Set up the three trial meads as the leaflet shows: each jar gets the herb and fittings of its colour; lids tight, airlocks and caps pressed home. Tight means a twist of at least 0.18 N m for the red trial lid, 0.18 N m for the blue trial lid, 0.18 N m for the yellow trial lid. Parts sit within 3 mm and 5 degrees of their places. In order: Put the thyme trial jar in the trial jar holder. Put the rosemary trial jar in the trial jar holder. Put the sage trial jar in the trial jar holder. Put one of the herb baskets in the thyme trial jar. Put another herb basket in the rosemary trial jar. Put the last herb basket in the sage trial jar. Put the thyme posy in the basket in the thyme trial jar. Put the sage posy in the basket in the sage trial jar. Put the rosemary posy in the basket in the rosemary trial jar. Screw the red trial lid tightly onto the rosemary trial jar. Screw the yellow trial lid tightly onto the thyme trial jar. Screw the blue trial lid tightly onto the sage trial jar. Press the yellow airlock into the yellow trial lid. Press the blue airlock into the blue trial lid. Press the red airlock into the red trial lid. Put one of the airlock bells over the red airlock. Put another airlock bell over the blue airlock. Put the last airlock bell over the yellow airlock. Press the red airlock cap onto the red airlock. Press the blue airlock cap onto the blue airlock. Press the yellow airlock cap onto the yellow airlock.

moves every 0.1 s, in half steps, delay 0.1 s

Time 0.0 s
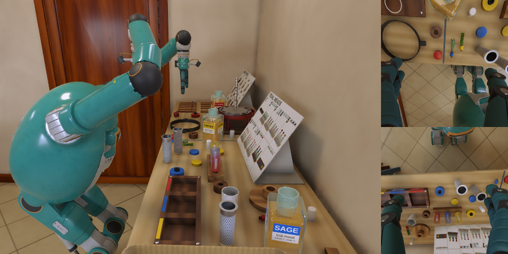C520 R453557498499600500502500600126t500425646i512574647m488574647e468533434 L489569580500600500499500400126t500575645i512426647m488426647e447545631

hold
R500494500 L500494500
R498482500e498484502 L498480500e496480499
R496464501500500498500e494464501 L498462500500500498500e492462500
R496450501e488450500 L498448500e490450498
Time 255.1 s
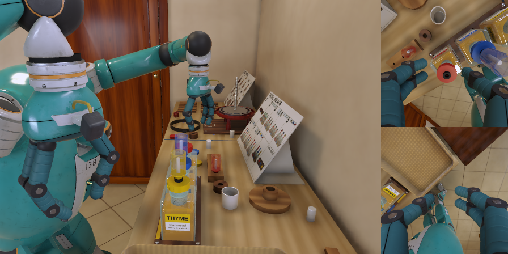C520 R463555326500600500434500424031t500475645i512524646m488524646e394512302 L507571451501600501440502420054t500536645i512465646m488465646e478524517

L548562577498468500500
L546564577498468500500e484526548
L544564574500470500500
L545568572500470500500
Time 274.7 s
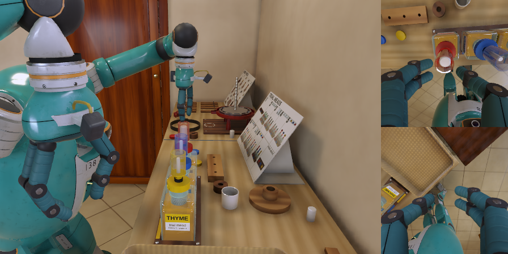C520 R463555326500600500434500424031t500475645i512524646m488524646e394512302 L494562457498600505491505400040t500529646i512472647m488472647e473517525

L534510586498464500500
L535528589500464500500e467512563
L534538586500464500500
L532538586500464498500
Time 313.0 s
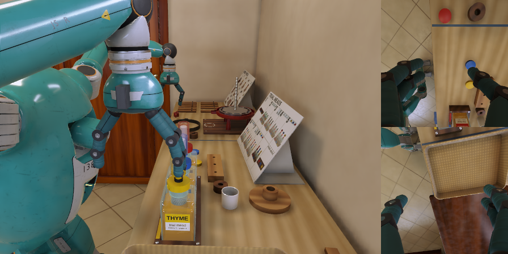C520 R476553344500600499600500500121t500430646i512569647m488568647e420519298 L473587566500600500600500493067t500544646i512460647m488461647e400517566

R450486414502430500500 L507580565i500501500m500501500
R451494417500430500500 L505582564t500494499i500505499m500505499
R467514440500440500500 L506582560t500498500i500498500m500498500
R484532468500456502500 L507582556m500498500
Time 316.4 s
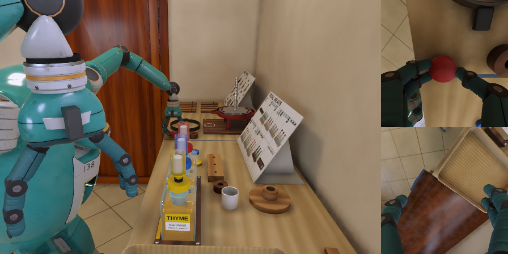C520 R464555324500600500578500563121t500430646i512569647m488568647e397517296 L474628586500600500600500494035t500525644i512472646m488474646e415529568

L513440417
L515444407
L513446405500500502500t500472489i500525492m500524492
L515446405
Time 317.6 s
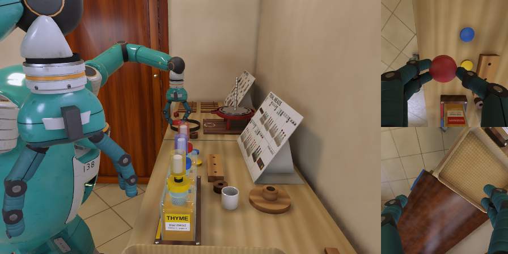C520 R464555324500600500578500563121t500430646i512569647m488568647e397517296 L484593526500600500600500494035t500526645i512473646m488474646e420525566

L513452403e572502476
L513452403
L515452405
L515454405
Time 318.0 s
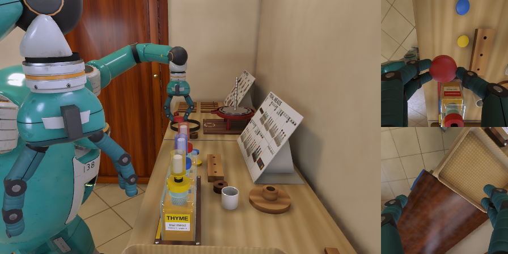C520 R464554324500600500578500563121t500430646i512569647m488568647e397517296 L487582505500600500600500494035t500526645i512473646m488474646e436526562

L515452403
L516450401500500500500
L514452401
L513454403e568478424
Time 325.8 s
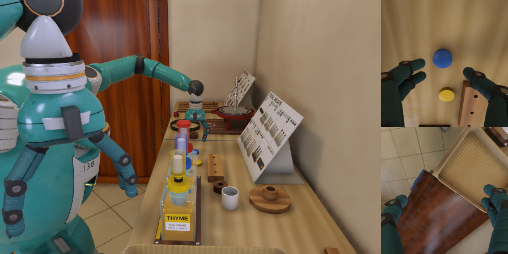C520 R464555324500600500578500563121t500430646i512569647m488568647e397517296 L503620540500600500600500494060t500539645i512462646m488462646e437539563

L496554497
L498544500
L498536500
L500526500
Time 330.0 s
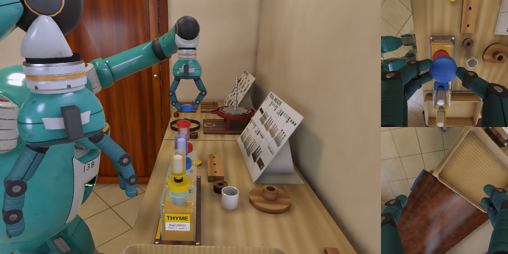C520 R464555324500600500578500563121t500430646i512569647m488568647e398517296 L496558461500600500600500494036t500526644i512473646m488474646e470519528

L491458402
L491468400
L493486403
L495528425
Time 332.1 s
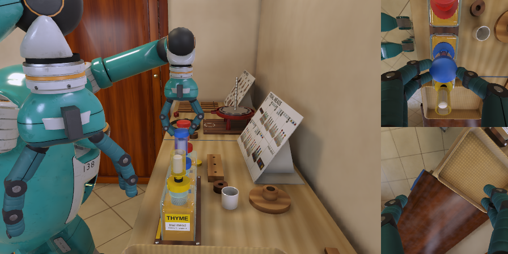C520 R464555324500600500578500563121t500430646i512569647m488568647e397517296 L493568428500600500600500494036t500526644i512473646m488474646e479518500

L500510500
L500510500
L500512500
L500512500
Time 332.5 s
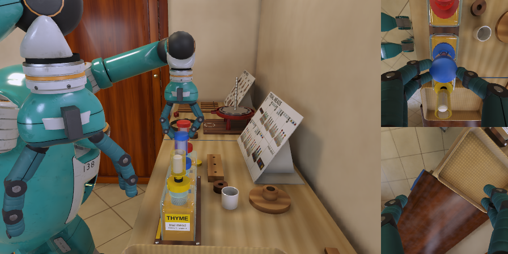C520 R464555324500600500578500563121t500430646i512569647m488568647e397517296 L493570428500600500600500494035t500526644i512473646m488474646e479519501

L500512500
L502516500
hold
hold
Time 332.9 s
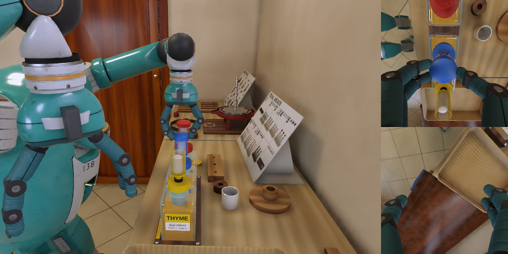C520 R464555324500600500578500563121t500430646i512569647m488568647e397517296 L493571428500600500600500494035t500526644i512473646m488474646e480520501

L502500500
hold
hold
hold
hold
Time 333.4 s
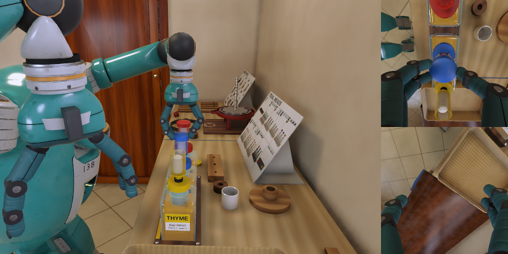C520 R464555324500600500578500563121t500430646i512569647m488568647e397517296 L493570428500600500600500494035t500526644i512473646m488474646e480520501

hold
Lt500485496i500513497m500512497
Lt500501500i500501500m500501500
Lt500502500i500499500m500499500
Lt500502500i500498500m500497500
Lt500503500i500497500m500497500
Lt500508500i500492500m500492500
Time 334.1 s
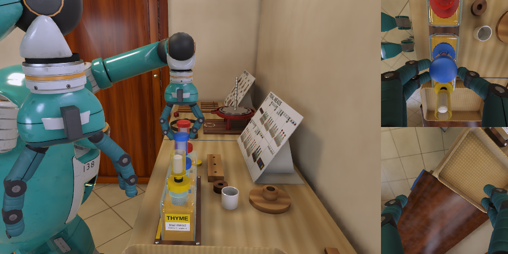C520 R464555324500600500578500563121t500430646i512569647m488568647e397517296 L493571428500600500600500494041t500529645i512471646m488471646e480520501

L500502500t500510500i500490500m500490500
Li500492500m500492500
Lt500504501i500496500m500496500
Lt500502501i500499500
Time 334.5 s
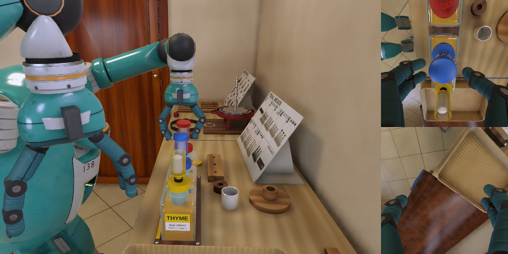C520 R464555324500600500578500563121t500430646i512569647m488568647e397517296 L493571428500600500600500494060t500538645i512462646m488462646e480520501

L500486500
L500460500
L500430500
L500408500
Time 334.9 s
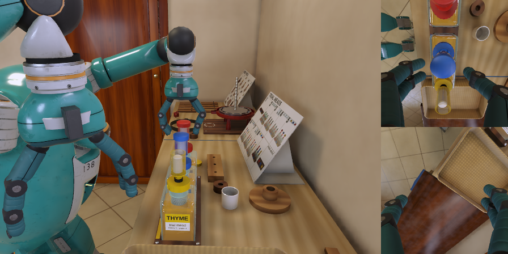C520 R464555324500600500578500563121t500430646i512569647m488568647e397517296 L494563428500600500600500494061t500539646i512462646m488462646e478516500

L501400504500504500500
L501404515500514500500e472438496
L505440538502522500500e475456524
L509496569500530500500
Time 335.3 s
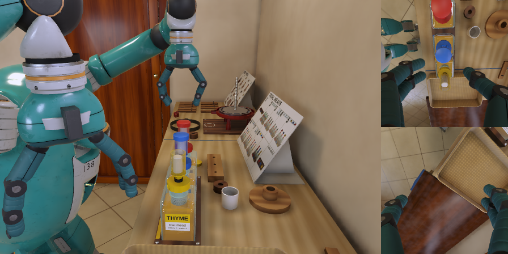C520 R464554323500600500578500563121t500430646i512569647m488568647e397517296 L494543432500600500599500485061t500539646i512462646m488462646e473505501

L515544589500534500500
L516552595500536500500
L512552592500536500500
L512554590500534500500
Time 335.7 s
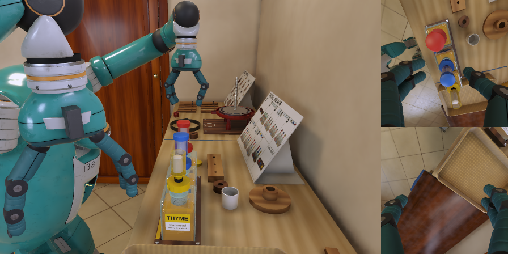C520 R464555324500600500578500563121t500430646i512569647m488568647e397517296 L497554452500600500591500459061t500539646i512462646m488462646e472513520

L513554588502534500500
L512554590502536500500
L512554592500536500500
L512554590500534500500e458528567
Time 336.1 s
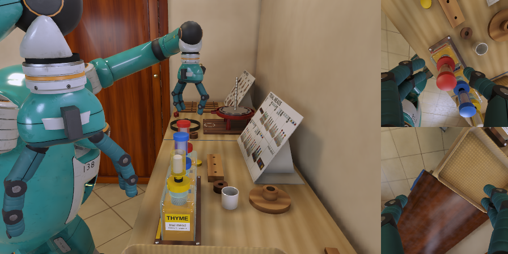C520 R464555324500600500578500563121t500430646i512569647m488568647e397517296 L499564469500600500580500439061t500539646i512462646m488462646e468520532

L512556590500534500500e455524562
L512554590500536500500
L512556592502536500500
L514552591500536498500
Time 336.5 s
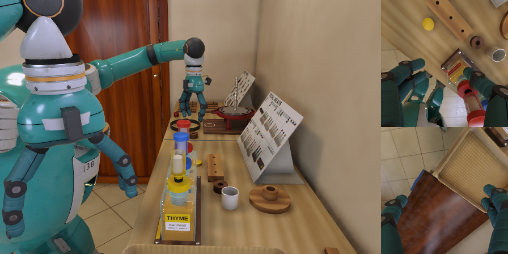C520 R464555324500600500578500563121t500430646i512569647m488568647e397517296 L501576489500600500561500421061t500539646i512462646m488462646e458526546

L513556588500536500500
L513560586500534500500
L511570567500532498500
L506588540500530498500
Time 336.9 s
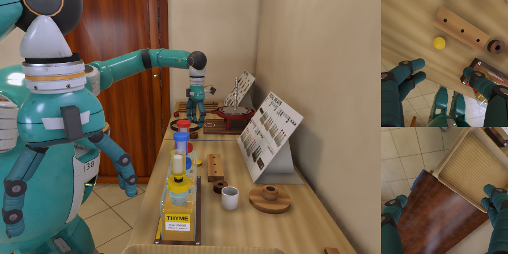C520 R464555324500600500578500563121t500430646i512569647m488568647e397517296 L504591510500600500536500407061t500539646i512462646m488462646e447533557

L503600517500522500500
L501606504
L500594500
L498576498500500498500
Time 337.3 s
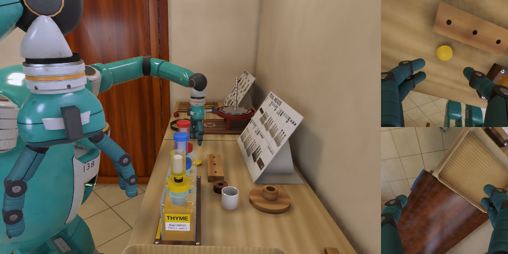C520 R464555324500600500578500563121t500430646i512569647m488568647e397517296 L505611512499600500526500403061t500539646i512462646m488462646e447539557

L498550500
L500522500
hold
hold
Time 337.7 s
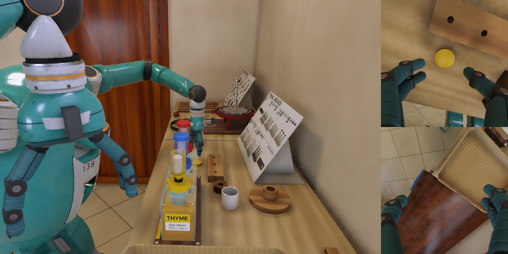C520 R464555324500600500578500563121t500430646i512569647m488568647e397517296 L505620512500600500526500403061t500539646i512462646m488462646e448544557

hold
L500522498
L503546496500502500500
L500554498
L500546500
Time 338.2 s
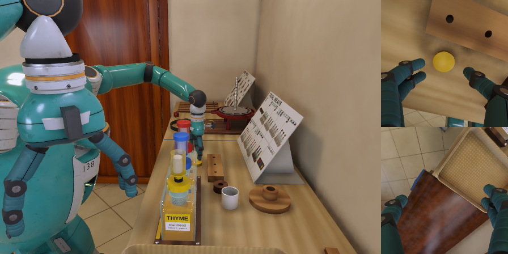C520 R464555324500600500578500563121t500430646i512569647m488568647e397517296 L505626511500600500525500403061t500539646i512462646m488462646e449546556

L500536500
L500528500
L500518500
L498510500
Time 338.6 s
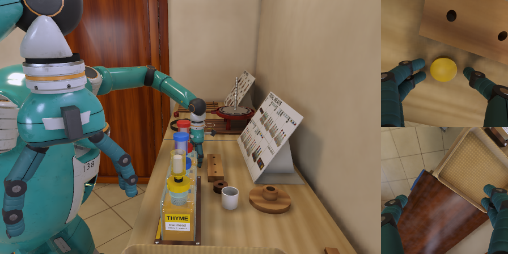C520 R464555324500600500578500563121t500430646i512569647m488568647e397517296 L505633512500600500525500403061t500539646i512462646m488462646e450551556

L500504500
hold
hold
L500500498
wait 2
L500500500t500492500i500508500m500508500
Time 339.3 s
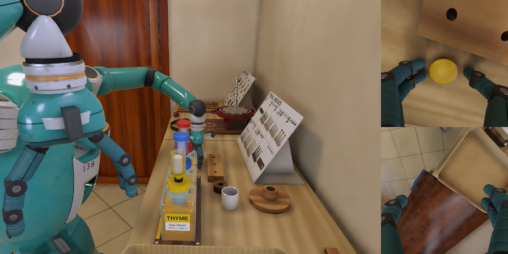C520 R464555324500600500578500563121t500430646i512569647m488568647e397517296 L505634511500600500525500403061t500539646i512462646m488462646e450551555

Lt500488500i500512500m500512500
Lt500488500i500512500m500512500
Lt500496500i500503500m500503500
Lt500491498i500506499m500506499
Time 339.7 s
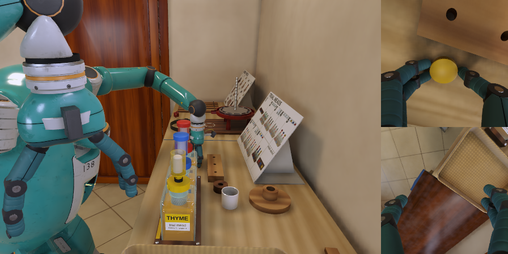C520 R464555324500600500578500563121t500430646i512569647m488568647e397517296 L505634511500600500525500403040t500529646i512472647m488472647e450551555

Lt500479493i500514496m500515496
Lt500469486i500524492m500525492
Lt500470486i500524492m500526491
L500484500i500525492m500527491
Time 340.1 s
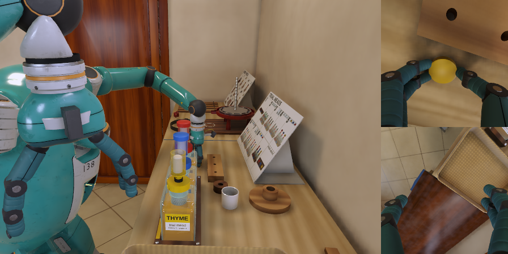C520 R464555324500600500578500563121t500430646i512569647m488568647e397517296 L505634511500600500525500403036t500525645i512473646m488472646e450551555

L500458500t500472488m500526491
L502430490
L507412477i500524492
L513410456t500473489e524464482
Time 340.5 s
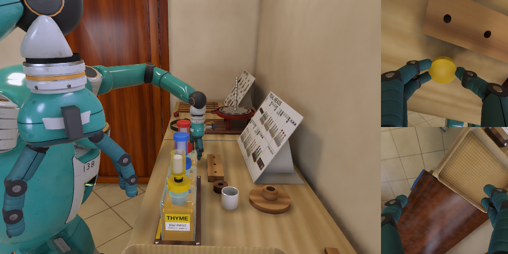C520 R464555324500600500578500563121t500430646i512569647m488568647e397517296 L506620509501600500525500403035t500525644i512473646m488472646e450546556

L519420435
L522428421
L523432417
L523438415t500474489
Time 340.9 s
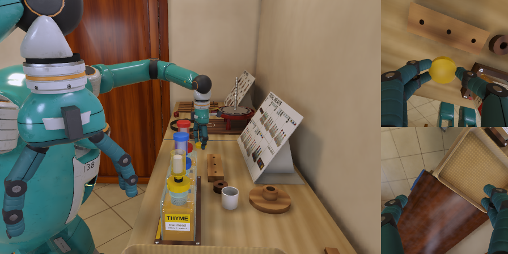C520 R464555324500600500578500563121t500430646i512569647m488568647e397517296 L510604493500600500525500403035t500525645i512473646m488472646e460541548

L524438413
L522438411
L520440410
L514440411i500523493m500525492
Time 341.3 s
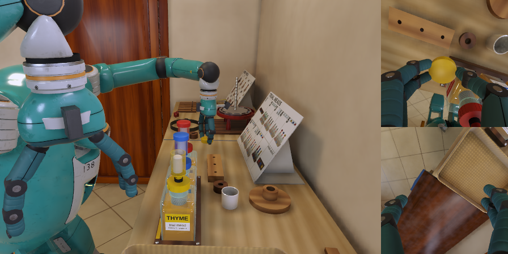C520 R464555324500600500578500563121t500430646i512569647m488568647e397517296 L515590474500600500525500403035t500525644i512473646m488473646e471537533

L508438410
L502436411
L496436409
L489438412e520460422
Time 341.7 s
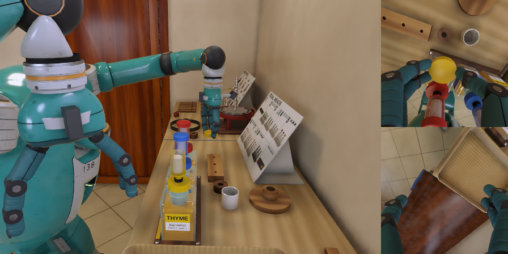C520 R464555324500600500578500563121t500430646i512569647m488568647e397517296 L516578456500600500525500403035t500525644i512473646m488473646e477533521

L483438413
L477438414500500500500
L470442414e503452425
L466440416e494444427
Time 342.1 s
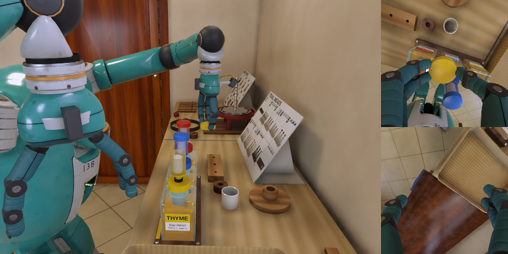C520 R464555324500600500578500563121t500430646i512569647m488568647e397517296 L511563435500600500525500403035t500525644i512473646m488473646e480522500

L460440416e488446430
L455442418t500475490
L455448418e480454425
L456456416e475454422
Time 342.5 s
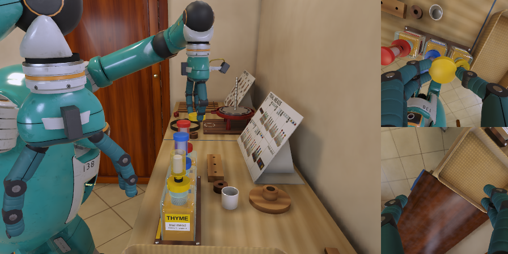C520 R464555324500600500578500563121t500430646i512569647m488568647e397517296 L503552419500600500525500403035t500525645i512473646m488473646e478513488

L453468411
L460508425
L473560450
L488584477
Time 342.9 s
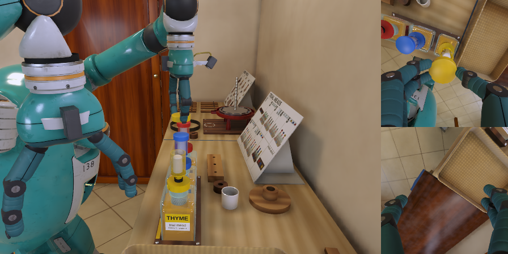C520 R464555323500600500578500563121t500430646i512569647m488568647e397517296 L493553401500600500525500403035t500525645i512473646m488473646e474509471

L497576495
L500552500
hold
hold
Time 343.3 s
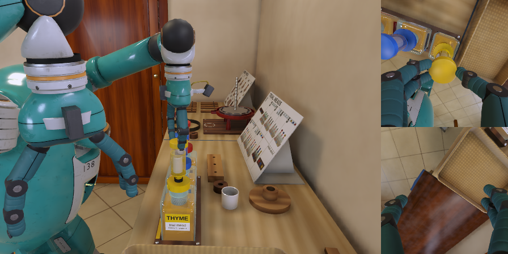C520 R464555324500600500578500563121t500430646i512569647m488568647e397517296 L493564400500600500525500403035t500525645i512473646m488473646e477515472

L500500500
hold
L500502500
L500504500
L498506500
